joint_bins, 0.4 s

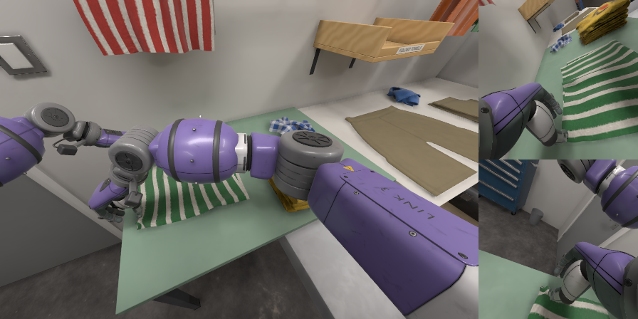R joints 107 -10 -88 80 82 -56 -11, 372 280 865, 0 0 -100, -15 99 0, 29, tips 15 25 124, 21 69 125, 4 69 125, -12 69 122. L joints 90 66 -60 83 100 -60 -40, 561 339 862, 0 0 -100, -68 74 0, 32, tips 15 -23 124, 21 -70 125, 4 -69 125, -13 -70 122. Torso joints 367. Base. Head 0 45. Camera 186 0 1248, 71 0 -71, 0 -100 0

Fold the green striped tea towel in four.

139 151 129 139 114 130 170 77 128 128 128 128 128 128 128 128 128 128 128 128 129 135 124 143 106 142 176 85 128 128 128 128 128 128 128 128 128 128 128 128 128 128 128 128 128 128
